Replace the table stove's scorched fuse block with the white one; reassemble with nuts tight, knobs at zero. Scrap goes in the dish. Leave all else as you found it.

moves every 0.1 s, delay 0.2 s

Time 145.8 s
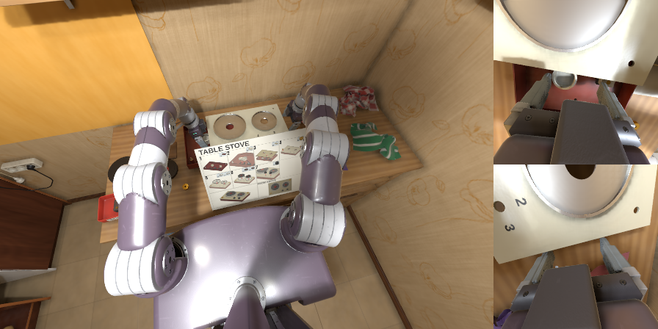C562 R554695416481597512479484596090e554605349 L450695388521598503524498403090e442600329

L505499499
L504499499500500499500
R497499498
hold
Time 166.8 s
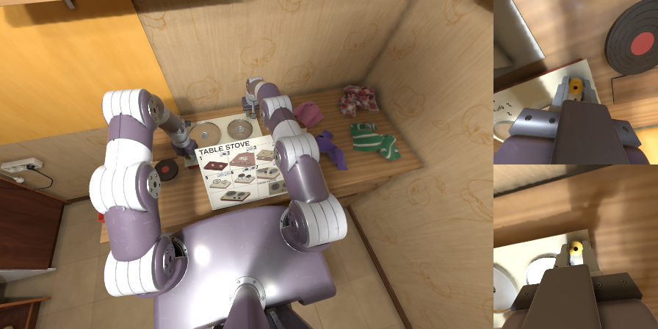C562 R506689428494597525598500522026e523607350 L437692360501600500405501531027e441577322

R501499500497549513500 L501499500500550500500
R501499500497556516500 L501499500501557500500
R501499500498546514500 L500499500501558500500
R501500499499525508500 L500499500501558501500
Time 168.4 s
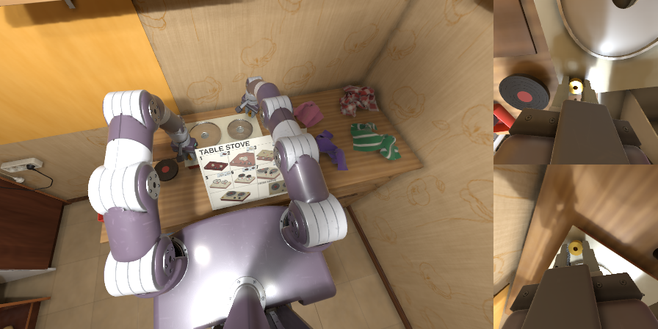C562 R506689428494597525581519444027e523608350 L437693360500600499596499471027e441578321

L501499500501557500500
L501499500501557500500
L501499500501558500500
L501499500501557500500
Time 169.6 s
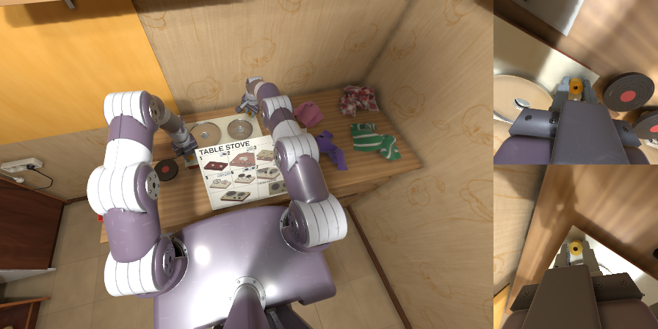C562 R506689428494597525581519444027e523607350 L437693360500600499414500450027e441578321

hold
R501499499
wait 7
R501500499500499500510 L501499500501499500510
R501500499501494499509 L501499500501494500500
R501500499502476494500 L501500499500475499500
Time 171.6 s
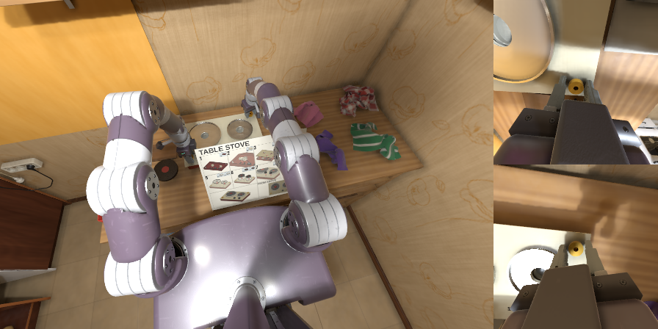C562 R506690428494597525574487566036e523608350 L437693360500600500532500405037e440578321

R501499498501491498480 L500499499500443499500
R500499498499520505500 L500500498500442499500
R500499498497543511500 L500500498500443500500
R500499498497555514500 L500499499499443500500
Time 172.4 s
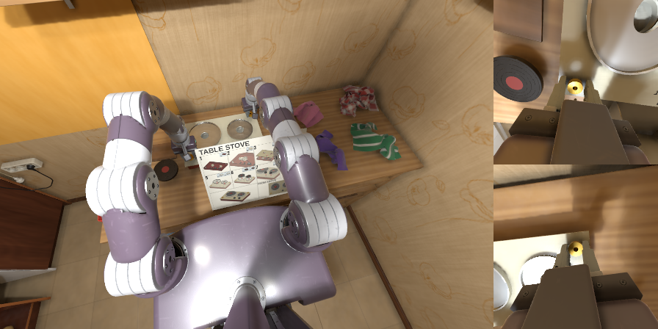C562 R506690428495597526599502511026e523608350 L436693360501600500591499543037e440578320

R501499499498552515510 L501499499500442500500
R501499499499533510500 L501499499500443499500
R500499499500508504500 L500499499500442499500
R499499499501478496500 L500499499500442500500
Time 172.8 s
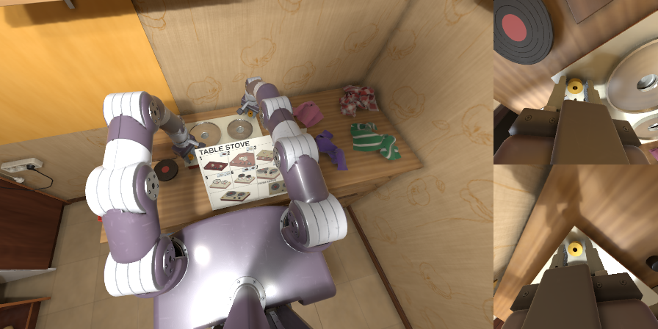C562 R506690428495597525582518446037e523608350 L437693360501600500530500595037e440578321

R500498498503457490500 L500499499500443500500
R500498498504446487500 L500499500500443500500
R500498498504444486500 L500499499500442500500
R500499499503445485500 L500499499500443499500
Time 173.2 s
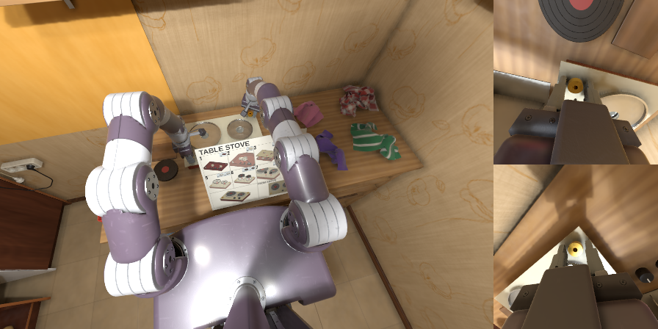C562 R506690428494596526599508493037e523607350 L437693360500600500449501586037e440578320

R500499499504445485500 L500499499500446499500
R500499498504445486500 L500499499500466500500
R500499498503449487500 L500499499500491501479
R501499498502467491500 L500499499500521500500
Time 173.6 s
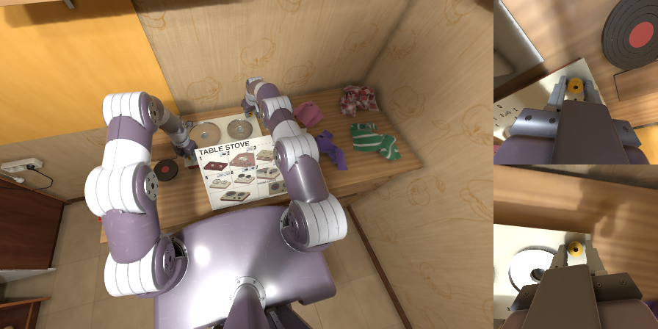C562 R506690428494596526574487566037e523607350 L437693360501600500405501532037e440578320

R501499498501491498479 L500499499500545500500
R500498499499520506500 L500499499501556500500
R500499499497543511500 L500499499501558500500
R500499499497554513500 L500499500501558501500
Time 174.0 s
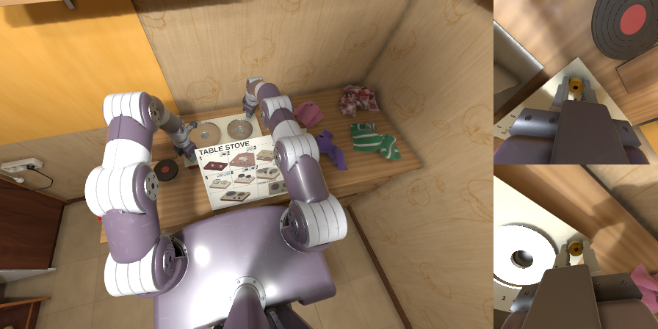C562 R506690428493597525561484578027e523608350 L437693360501600500433501575026e440578320

R500499499497556514500 L500499500501558501500
R500500499497556515500 L500499500501557501500
R500500499496557515500 L500499500501557501500
R500499499496556515500 L500499500501557500500
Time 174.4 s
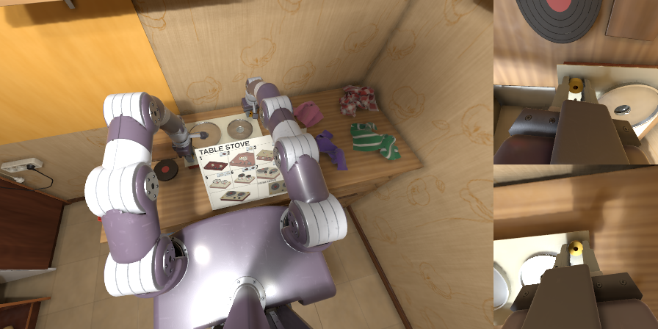C562 R506690428495596526599502511026e523607350 L437693360501600499511501599026e441578321

R501499499497551515510 L500499500501558500500
R501500499499532511500 L500499500501558501500
R501500499501508504500 L500499501501557501500
R500499500502479496500 L500499501501558500500
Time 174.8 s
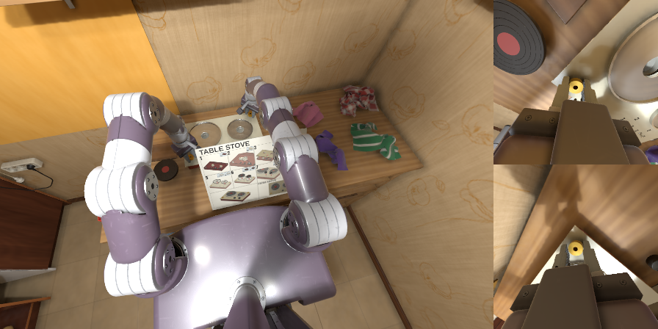C562 R506690428495597525582518446037e523608351 L437693360501600499581500558026e441578320

R500499499503457489500 L500499501501558500500
R500499499504447486500 L500499501501557500500
R500499499504444486500 L501499501501558500500
R500499499503445486500 L501499501501557500500
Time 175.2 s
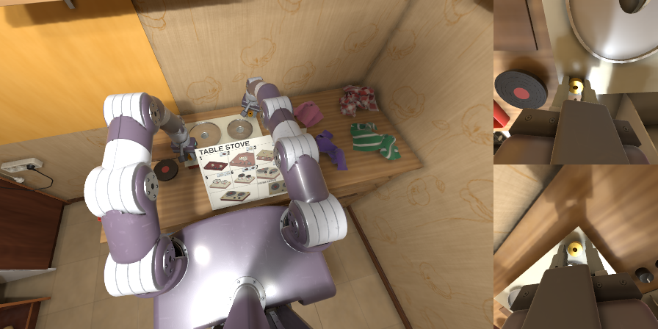C562 R506690428494596526599508493037e523608350 L436693360501600499598499479026e440579320

R501499499503445486500 L501499501501557500500
R501499498504445486500 L501499501501558500500
R501499498504449487500 L501499501501558500500
R500499499502467491500 L501499500501558500500
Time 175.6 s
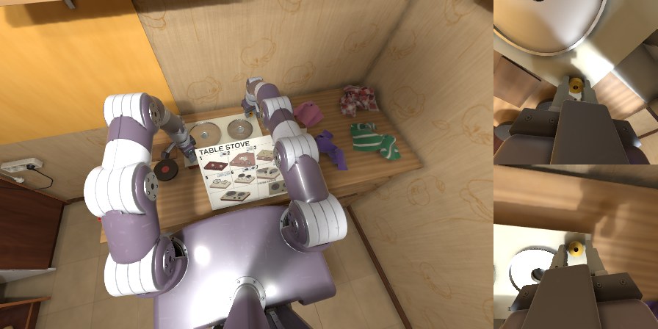C562 R506690428494596526574487566037e523608350 L436693360500600499550499413026e441579320

R500499499500491497479 L501499500501557500500
R500499499499520505500 L501499500501557500500
R501498498498543511500 L501499500501558500500
R501499498497554514500 L501499500501558499500
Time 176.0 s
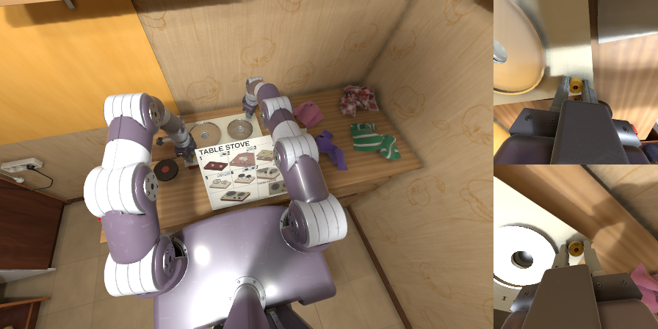C562 R506690428494597525560483578027e523608350 L436693360500600499469499405026e441579320

R501499499496556515500 L501499500501554499510
R501500499496556515500 L501499500501533500500
R501499499497557515500 L501499500501508500500
R500499499497556515500 L501499499501477500500
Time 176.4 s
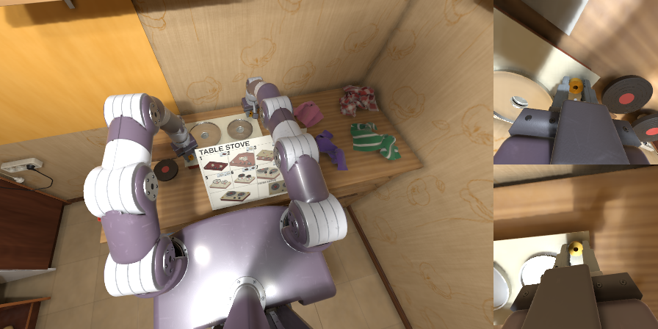C562 R506690428495597525599503511026e523608350 L437693360500600499415500448026e441579320

R501499499497552515500 L501499499501458500500
R501499499498534511500 L501500499500467500500
R501500499500513505500 L500500499500487499500
L500499499
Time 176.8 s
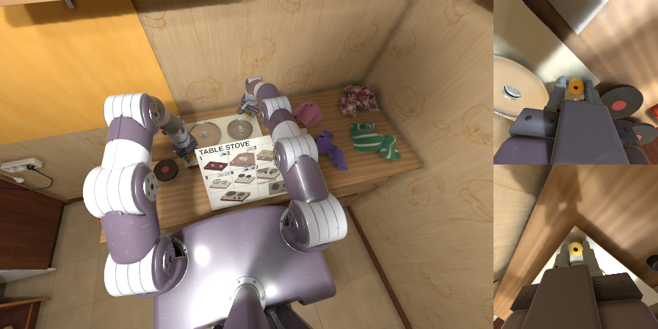C562 R506690428495597525582518446027e523608350 L437693360500600500441500419036e441579320

hold
hold
hold
hold
R501499498500500500500
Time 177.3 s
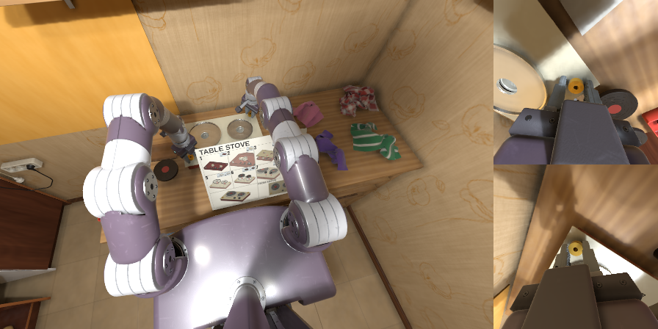C562 R506690428495597525580519444027e523608350 L437693360501600500443500418036e440579320

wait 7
R501499498500500500510 L501499499500496500500
R501499498501499500509 L501499499500477500500
R500499499501494499500 L500499498500456500500
R500499499502475495500 L500499498500445500500
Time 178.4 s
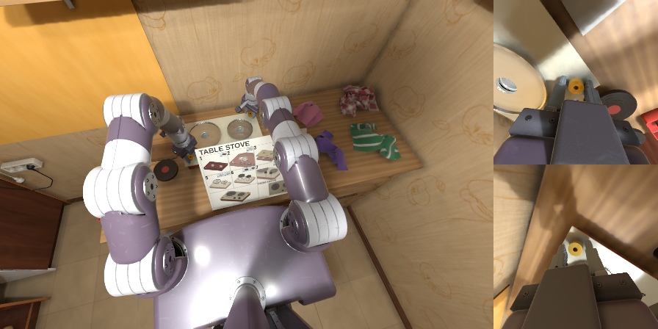C562 R506690428495597525581519444036e523608350 L437693360501600500454500411036e440579320

R500499499503456490500 L500499499499443500500
R500499499504447486500 L500499500499442500500
R500499498504445485500 L500499499500442500500
R500499498504445486500 L500499499500443500500
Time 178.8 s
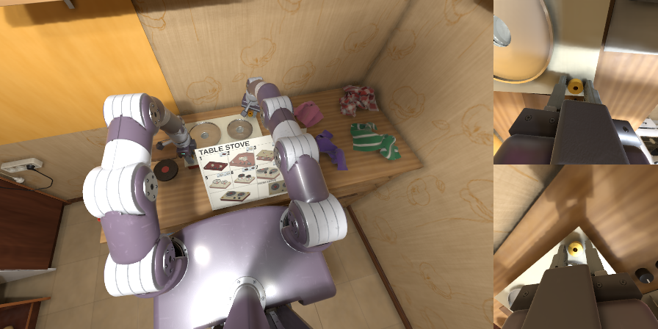C562 R506690428494596526599508493036e523608350 L437693360500600500533499406036e440579320

R500498498503445486500 L500499499500442499500
R501499498503445486500 L500500499500442499500
R500499498503448487500 L500500498500443499500
R500499499503467491500 L500499499500443500500
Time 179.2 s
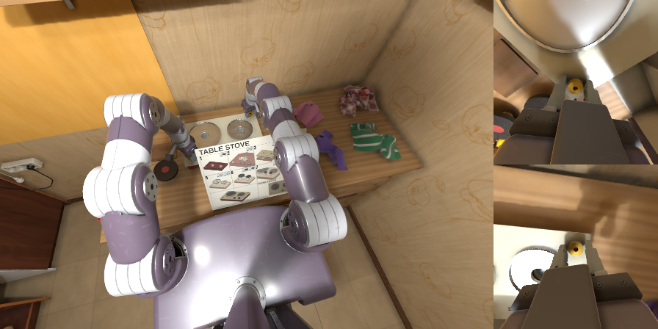C562 R506690428494597525574487567036e523608350 L437693360501600500592499462036e440579320

R500498499501491497480 L500499499500442500500
R501499498499521505500 L500499499500443499500
R501499498497543511500 L500499499500443499500
R501499498497554514500 L500499499500443499500
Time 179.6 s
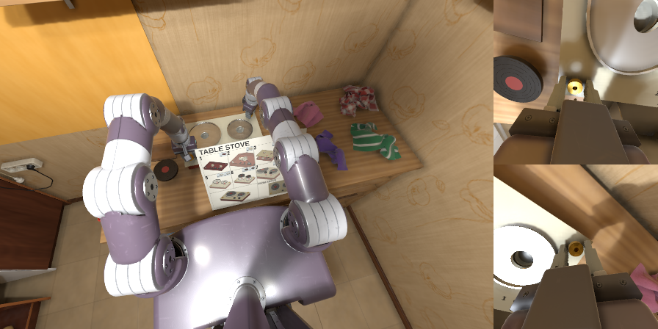C562 R506690428494597525561483578027e523608350 L437693360500600500591500542036e440579320

R501500498497557515500 L501499499500442500500
R501500498496556515500 L501499499499443500500
R500499498496556515500 L501499499500442499500
R500499498496556515500 L500499499500442499500
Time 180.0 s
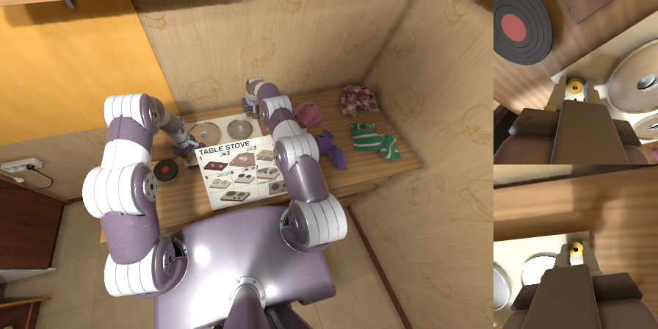C562 R506690428495596526599503511026e523608350 L437693360500600500530500596036e441579320

R500499498497552515510 L500499499500443500500
R501499498499533510500 L500499499500443500500
R501500498500507504500 L501499499500443500500
R500498499502478496500 L500499499500442500500
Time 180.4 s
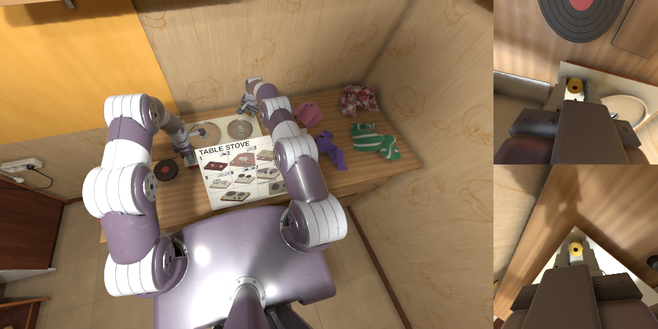C562 R506690428495597525582518446037e523608350 L437693360501600500449500586036e441579320

R499499499503457490500 L500499499500447500500
R499499499503447487500 L500499499500466500500
R500499499503445486500 L500499499500491500480
R501498499504445486500 L500499499500521500500
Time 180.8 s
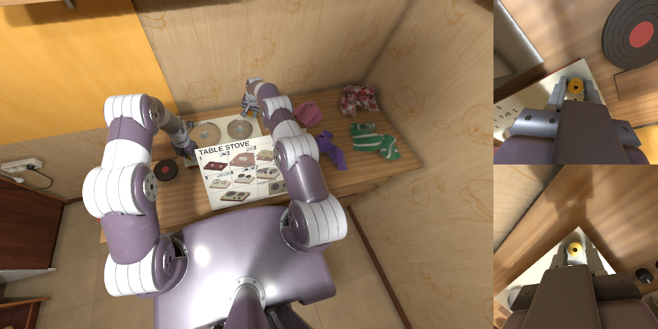C562 R506690428494597525599508493037e523608350 L437693360500600500405500532036e441579320

R501498498504445486500 L500499499500544500500
R500498498504445486500 L500499499501556500500
R500499498503448486500 L500499499501558500500
R500499498502467491500 L500499499500558500500
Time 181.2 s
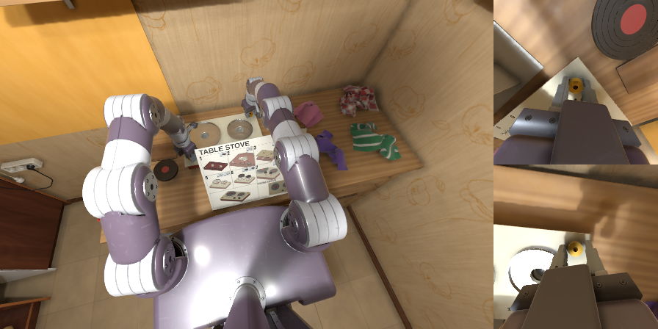C562 R506690428494597525574487567037e523608350 L437693360501600500433501575027e440579320

R500499498501491498479 L500499499500558501500
R500499499499521506500 L500499499501557501500
R500499499497543511500 L500499500501557500500
R500499499497554513500 L500499500501557500500
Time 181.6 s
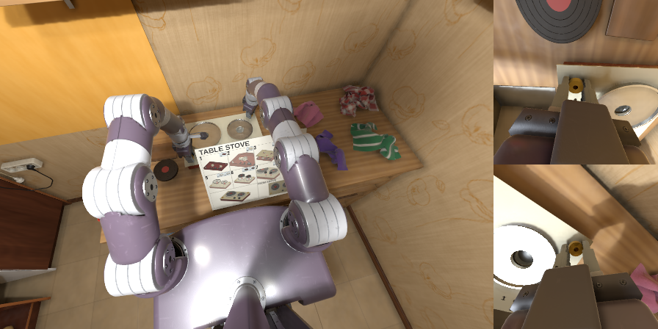C562 R506690428494597525561484578027e523608350 L437693360500600499511501599027e441579320

R500500499497556514500 L500499500501558500500
R500500499497556515500 L500499500501558500500
R500500499497556516500 L500499500501557500500
R500499499497556516500 L500499501501558500500
